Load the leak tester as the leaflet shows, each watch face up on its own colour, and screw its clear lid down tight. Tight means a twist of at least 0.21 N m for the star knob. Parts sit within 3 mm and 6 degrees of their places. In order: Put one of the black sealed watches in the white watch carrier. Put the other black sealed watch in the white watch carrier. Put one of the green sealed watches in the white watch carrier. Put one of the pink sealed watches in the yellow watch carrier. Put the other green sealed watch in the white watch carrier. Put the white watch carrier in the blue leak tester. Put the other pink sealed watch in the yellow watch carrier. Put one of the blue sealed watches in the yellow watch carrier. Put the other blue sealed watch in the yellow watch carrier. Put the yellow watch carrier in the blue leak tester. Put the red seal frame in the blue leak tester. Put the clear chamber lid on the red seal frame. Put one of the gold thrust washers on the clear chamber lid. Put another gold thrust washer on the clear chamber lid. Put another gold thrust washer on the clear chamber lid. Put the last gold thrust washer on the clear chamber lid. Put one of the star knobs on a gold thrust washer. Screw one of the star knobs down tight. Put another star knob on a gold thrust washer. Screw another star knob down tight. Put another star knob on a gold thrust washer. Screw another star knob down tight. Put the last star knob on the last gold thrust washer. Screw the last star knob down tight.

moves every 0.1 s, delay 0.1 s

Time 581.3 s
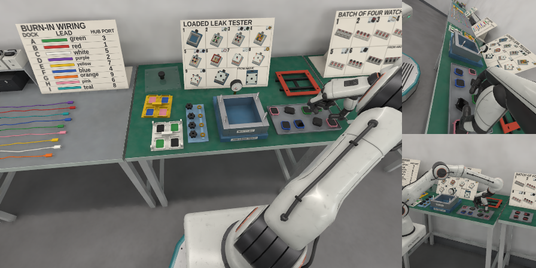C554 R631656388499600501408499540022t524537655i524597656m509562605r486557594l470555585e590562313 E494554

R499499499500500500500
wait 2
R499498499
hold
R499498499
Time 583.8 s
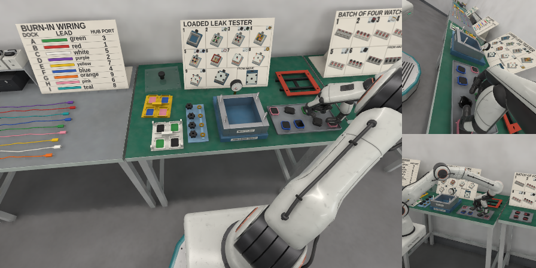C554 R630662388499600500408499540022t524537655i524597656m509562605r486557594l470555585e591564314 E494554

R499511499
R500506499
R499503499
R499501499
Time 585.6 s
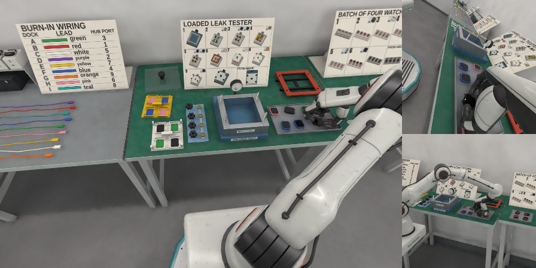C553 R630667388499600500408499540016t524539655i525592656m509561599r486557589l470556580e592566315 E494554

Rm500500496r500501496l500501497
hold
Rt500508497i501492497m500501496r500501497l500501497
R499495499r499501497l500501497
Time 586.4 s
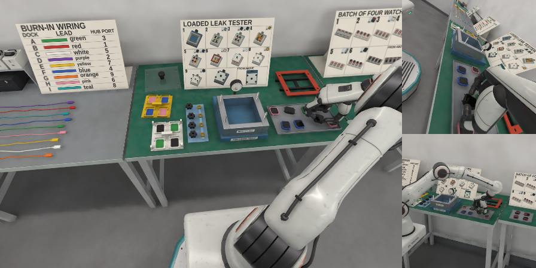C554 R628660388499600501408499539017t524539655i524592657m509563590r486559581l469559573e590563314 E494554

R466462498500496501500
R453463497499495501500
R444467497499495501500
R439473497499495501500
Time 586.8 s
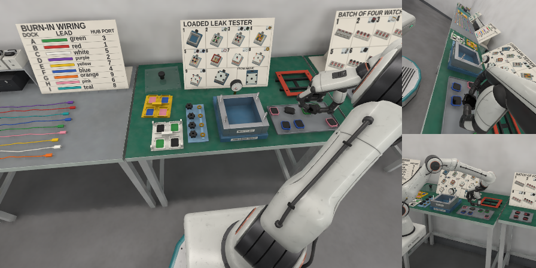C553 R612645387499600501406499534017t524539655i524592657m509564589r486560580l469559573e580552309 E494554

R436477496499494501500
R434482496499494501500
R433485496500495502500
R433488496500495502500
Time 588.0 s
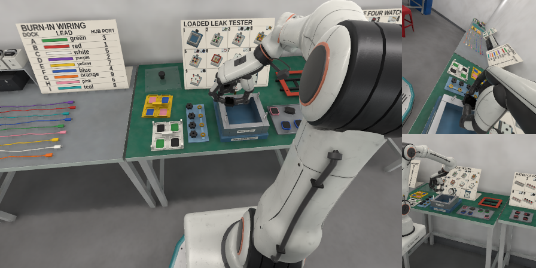C553 R527632384500600499401500511017t524539655i524592657m509564589r486560580l469559573e545533291 E494554

R433507496501494502500
R435510496501494502500
R435513497501495502500
R435516497501495503500
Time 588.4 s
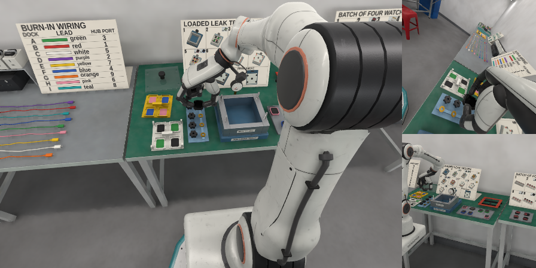C553 R498636383500600499400500502017t524539655i524592657m509564589r486560580l469559573e539533292 E494554

R437520497501495503500
R442525497500495502500
R451529497501496502500
R463530498501497502500
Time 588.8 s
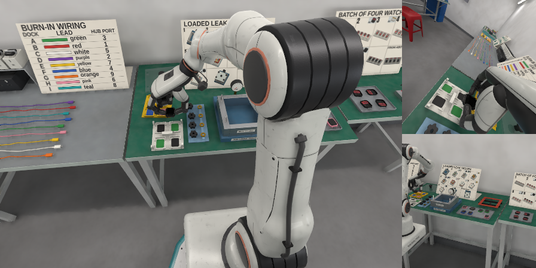C554 R472646382500600498400499494017t524539655i524592657m509564589r486560580l469559573e531536300 E494554

R476530498
R486526499
R494519499
R499511499501500502500
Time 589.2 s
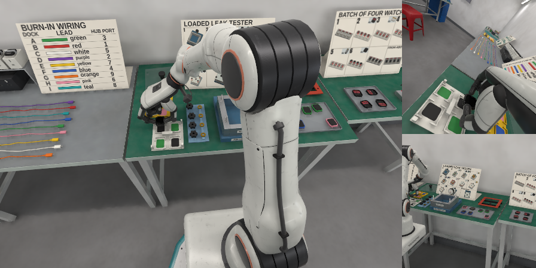C554 R462658381499600498400499492017t524539655i524592657m509564589r486560580l469559573e525540307 E494554

hold
R501500499
hold
hold
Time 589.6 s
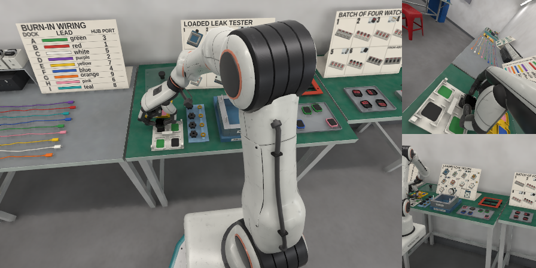C553 R462660381498600498400498492017t524539655i524592657m509564589r486560580l469559573e525541308 E494554

hold
hold
R502499500
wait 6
R500504499
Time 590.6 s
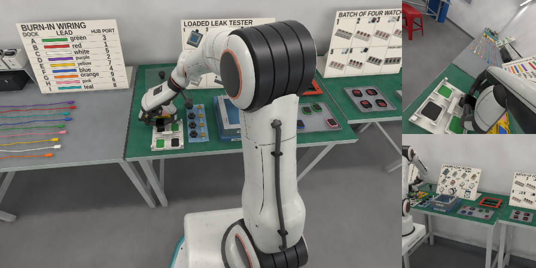C554 R462660381498600498400498492017t524539655i524592657m509564589r486560580l469559573e525541308 E494554

R500510499
R500513499t501508498r499501499
R500511499
R500507498
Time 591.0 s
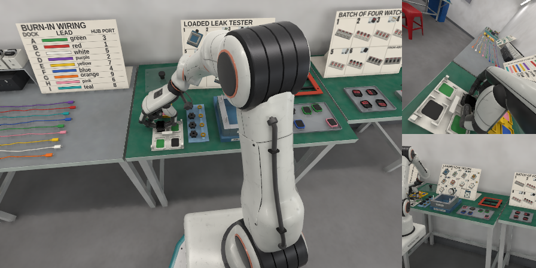C554 R461665381498600498400498492017t524539655i524592657m509564589r485561579l469559573e524542310 E494554

R501503499
R501501498
R501500497
R501501497
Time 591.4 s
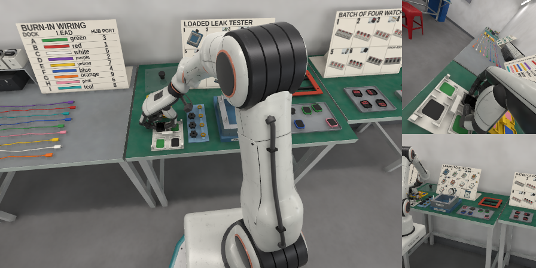C553 R461667381498600498400498492017t524539655i524592657m509564589r485561579l469559573e524543311 E494554

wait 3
R501500498
R502500497
R502500496
R501501496
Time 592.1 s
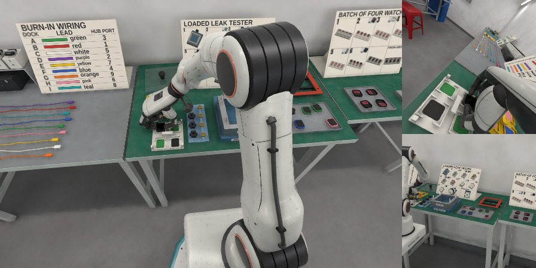C554 R461667380498600498400498492017t524539655i524592657m509564589r485561579l469559573e524542311 E494554

R501502497
hold
hold
R501499499
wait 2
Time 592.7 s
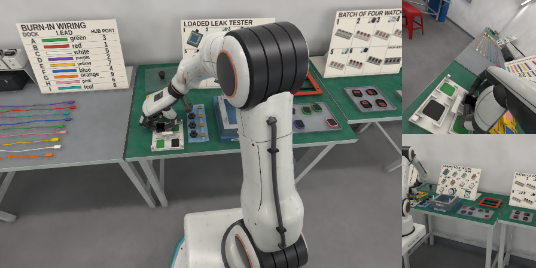C554 R461666380498600498400498492017t524539655i524592657m509564589r485561579l469559573e524542310 E494554

hold
R501499499
Rt502509497l501500499
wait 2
Rt501506498i501495498
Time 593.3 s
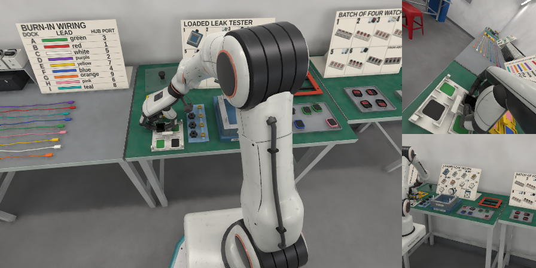C554 R461666380498600498400498492017t524539655i524592657m509564589r485561579l469559572e524542310 E494554

R501501498t500502499i500498499l500500501
R501502497t500499500i500501500
Rt500498500i500502500
Rt500497500i500502500
Rt500496501i500503501l501500500
Rt500496501i499504501
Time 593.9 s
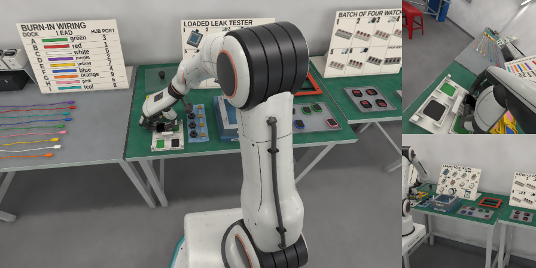C553 R461667380498600498400498492018t523538654i525593656m509564589r485561579l468559573e524542310 E494554

Rt500496501
Rt500496501i499504501
hold
Rt500500501
Ri500501501
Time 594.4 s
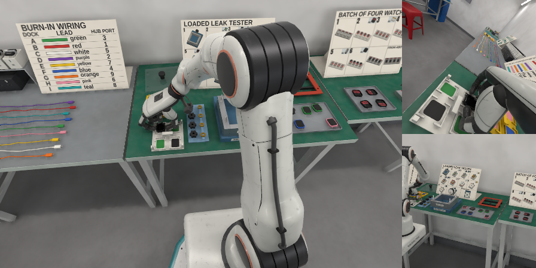C553 R461667380498600498400497492024t523535655i524596656m509564589r485561579l468559572e524542310 E494554

R501499499i500499500
R501492499
R502483500500501501500
R506472501501502500500t500501500m500499505r500499502l500499502
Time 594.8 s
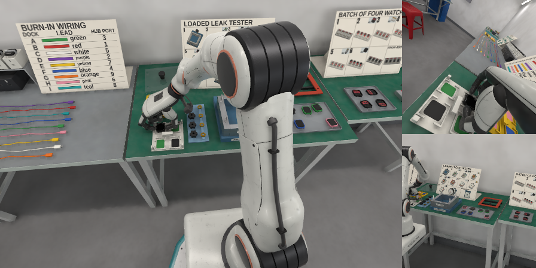C554 R462666379498600498400498492024t523535656i524597657m509564589r485561579l468559572e524542310 E494554

R512466502501504500500t500502499m500498510r501497509l501497507
R524461503500511500500m500497511r500499507l501498505
R537460506499518500500m500500509r500499504l502498507
R548464507500522500500m500500506r500500503l501499506
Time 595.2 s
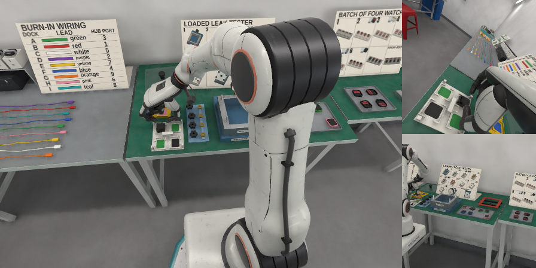C554 R467652381497600499400497501021t523536655i524597657m509561598r486558586l469557578e529537301 E494554

R556470508500524499500m500501504
R559476509499524499500r500500503
R560481510499524499500r500500503l501500501
R563485511500524498500m500500501r500500503
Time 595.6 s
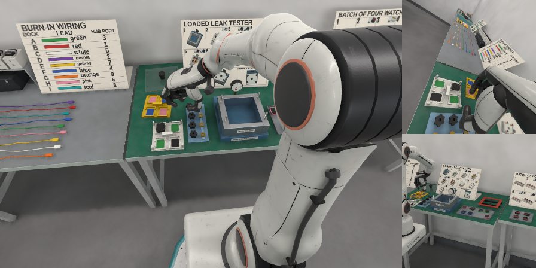C553 R490638385496600500407496536021t523537655i524597657m509562605r486558590l469556584e537531285 E494554

R564488511500523498500
R564492511500523498500r500499502
R564495511499523498500
R564497511499522498500
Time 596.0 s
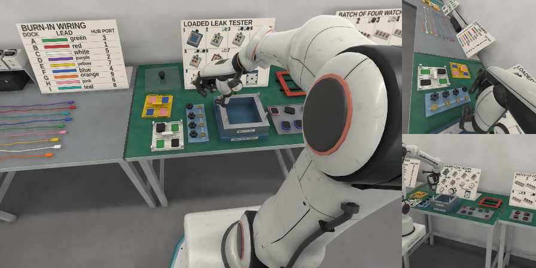C553 R517633390496600501425496566021t523537655i524597657m509562605r486558593l470555584e540530276 E494554

R564499511500522497500
R565501511500523497500
R565504511500523498500
R564507511500523498500
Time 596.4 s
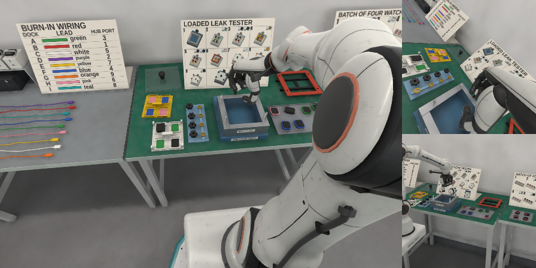C553 R545632394497600501452497588021t523537655i524597657m509562605r486557594l470555584e542530275 E494554

R563510511500523497500
R563512511500523497500
R562516511500524498500
R560521511500525498500
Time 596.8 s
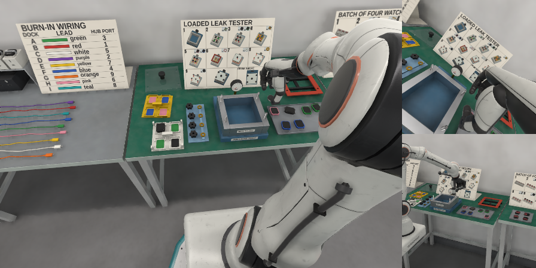C553 R573636399498600501485498599021t523537655i524597657m509562605r486557594l470555584e545531280 E494554

R557526510500524497500
R548530509500521497500
R539532507500517497500
R526532504500510497500
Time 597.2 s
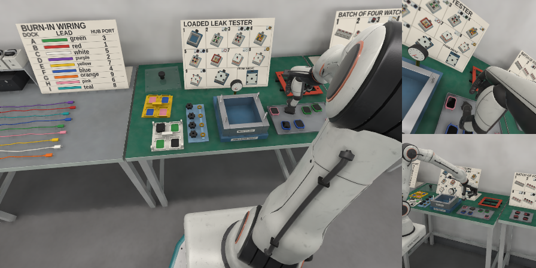C553 R597647403498600501521499598021t523537655i524597657m509562605r486557594l470555584e552533290 E494554

R516529503501504497500
R507522501501502498500
R502514500
R500507500
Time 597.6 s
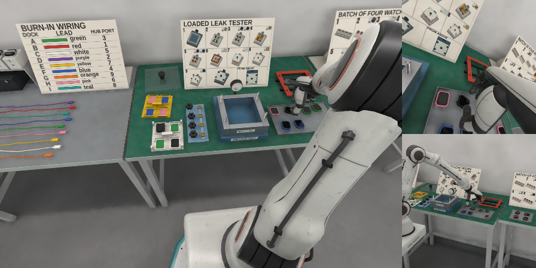C554 R606659405499600501530499595021t523537655i524597657m509562605r486557594l470555584e557537297 E494554

hold
hold
hold
hold
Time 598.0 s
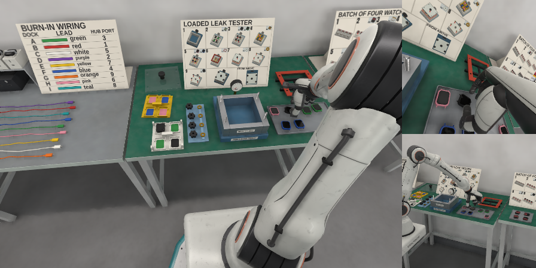C553 R606661405500600501530499595021t523537655i524597657m509562605r486557594l470555584e558537298 E494554

hold
R498500499
hold
hold
hold
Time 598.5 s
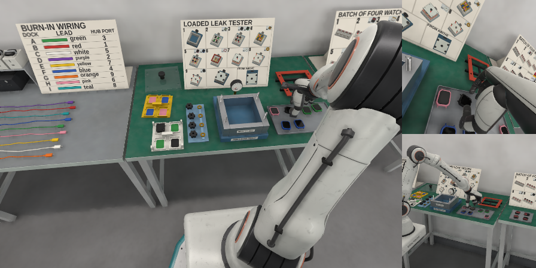C553 R605661405500600501530499595021t523537655i524597657m509562605r486557594l470555584e558537298 E494554

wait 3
R501504501500499500500
R502508503
R502510503500499500500
R501508501
R500505500
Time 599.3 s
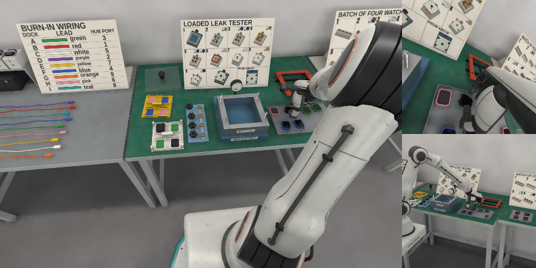C553 R606664406500600501529499596021t523537655i524597657m509562605r486557594l470555584e559538301 E494554

R499503500
R499502499
hold
hold
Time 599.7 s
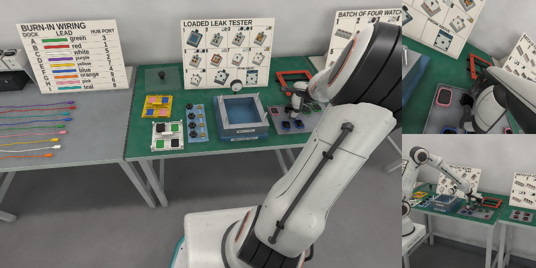C553 R606666406500600501529499596021t523537655i524596656m509562605r486557594l470555584e560539302 E494554

hold
Rt501505500i501495500
hold
Ri501495500
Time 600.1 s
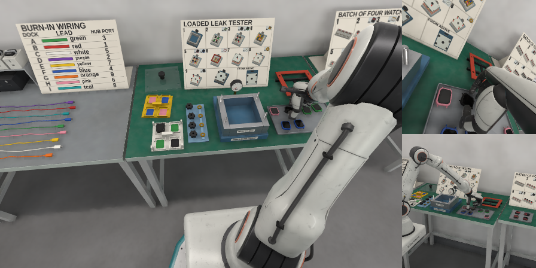C553 R606666406500600501529499596017t524539655i524594656m509562605r486557594l470555584e560539302 E494554

Rt500498500i500499500
Rt500501499i500497499m500500499r500500499l500500499
Rt500504498i500495498m500499495r500500496l500500496
Rt501506497i501493497l501501496
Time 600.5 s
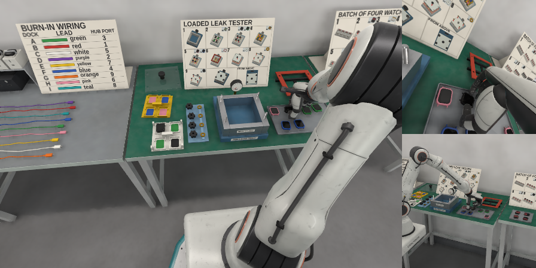C553 R606666406500600501529499596016t524539655i525592656m509562605r486557593l470555584e560539302 E494554

Rm500500495r500500496l501501496
Rt501508498i502492497m500500495r500500496l501501496
Ri501492497r500501496
Rm500500496r500501496l500501497
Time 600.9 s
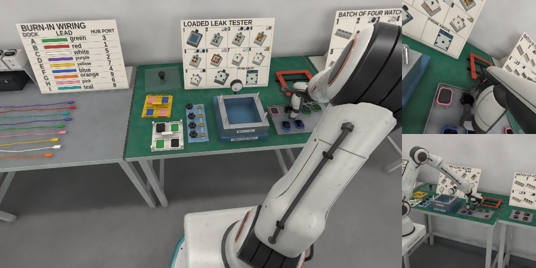C553 R606666406500600501529499596016t524539655i525592656m509561597r486557587l470557578e560539302 E494554

Rt500508497m500500496r500501496l500501497
hold
R500495500m500501496r499501496l500501497
R499487499
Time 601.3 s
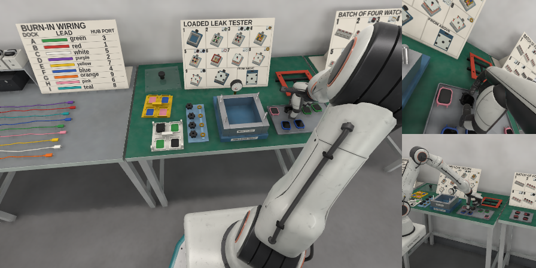C553 R606666406500600501529499596016t524539655i524592656m509561593r486558583l470558575e560539302 E494554

R496477498
R492469496500502500500m500502498r500502499l500501499
R486467494500504500500
R480470492500507500500
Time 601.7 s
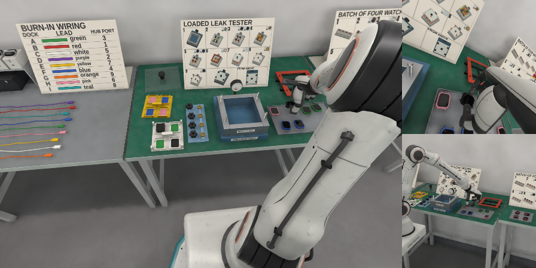C553 R603654405500600502532498595017t524539655i524592656m509564589r486560580l469559572e554535294 E494554

R476472491499509500500
R473474491499510500500
R470478489499510500500
R468481488499509500500
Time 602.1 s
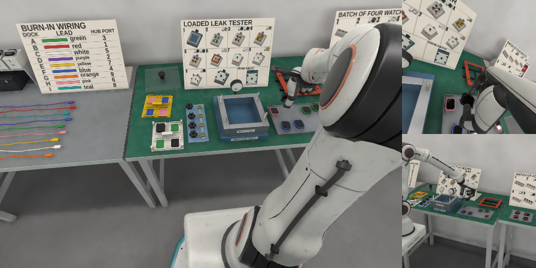C553 R593644402500600502543498590017t524539655i524592656m509564589r486560580l469560572e548532286 E494554

R465482488499510500500
R459483486498512500500
R453483484498513500500
R448485482499513500500
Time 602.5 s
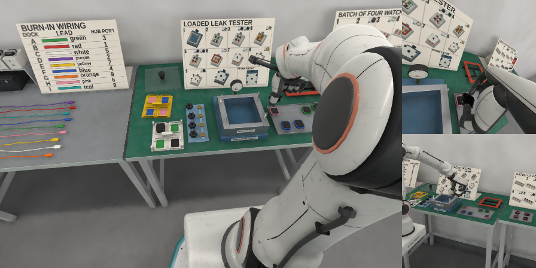C553 R576636396500600502558498582017t524539655i524592656m509564589r486560580l469560572e541530274 E494554

R442488480499514500500
R439491480499515500500
R437494479498516501500
R437498479498515501500
